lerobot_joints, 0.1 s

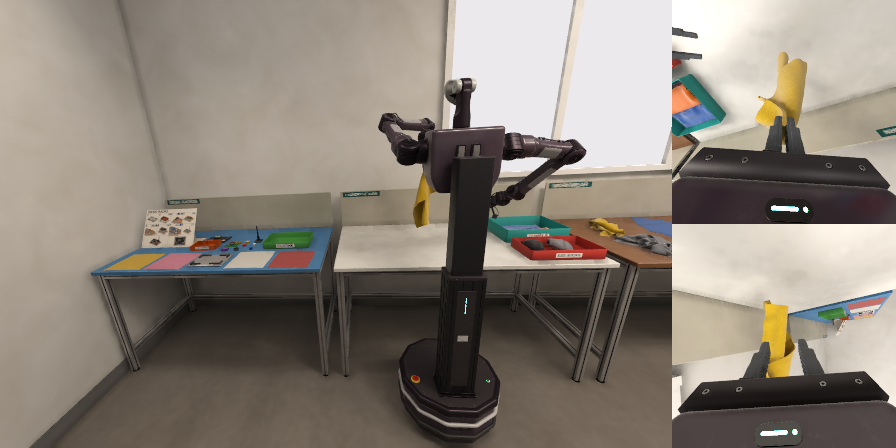R joints 59 81 -113 115 13 17 52, 415 -182 1067, 50 77 -40, -84 54 0, 40. L joints 121 16 -110 84 -72 21 134, 569 26 1305, 22 -10 -97, 44 90 0, 5. Torso joints 945. Base. Camera -1247 439 1512, 95 10 -29, 9 -99 -6
{"right_j1.pos": 58.5, "right_j2.pos": 80.7, "right_j3.pos": -113.4, "right_j4.pos": 114.6, "right_j5.pos": 13.4, "right_j6.pos": 17.2, "right_j7.pos": 52.3, "right_grip.pos": 36, "left_j1.pos": 121.1, "left_j2.pos": 16.4, "left_j3.pos": -109.5, "left_j4.pos": 84.4, "left_j5.pos": -71.5, "left_j6.pos": 21.0, "left_j7.pos": 133.8, "left_grip.pos": 4, "t1.pos": 945.0, "forward.pos": 0.0, "left.pos": 0.0, "turn_left.pos": 0.0}

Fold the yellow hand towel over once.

{"right_j1.pos": 58.5, "right_j2.pos": 80.7, "right_j3.pos": -113.4, "right_j4.pos": 114.8, "right_j5.pos": 13.4, "right_j6.pos": 17.0, "right_j7.pos": 52.2, "right_grip.pos": 36, "left_j1.pos": 121.2, "left_j2.pos": 16.7, "left_j3.pos": -109.5, "left_j4.pos": 84.7, "left_j5.pos": -71.4, "left_j6.pos": 21.0, "left_j7.pos": 133.7, "left_grip.pos": 0, "t1.pos": 945.0, "forward.pos": 21.6, "left.pos": -40.6, "turn_left.pos": 0.0}
